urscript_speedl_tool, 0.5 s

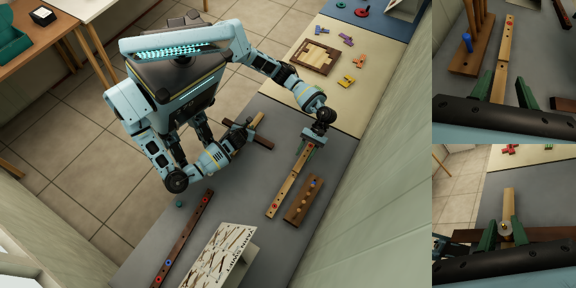R 118 1164 780, 34 58 74, 91 0 -42, 27. L 359 1152 602, -44 64 -63, -82 1 58, 46. Base. Camera 1240, -3 86 50, 100 4 0

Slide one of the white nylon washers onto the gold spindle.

speedl(in_tool([-0.020, 0.000, 0.014, 0.00, 0.00, 0.00]), a=5) # right
rq_move(203) # right
speedl(in_tool([0.000, 0.000, 0.000, 0.00, 0.00, 0.00]), a=5) # left
rq_move(149) # left
set_base([0.000, 0.000, 0.000])
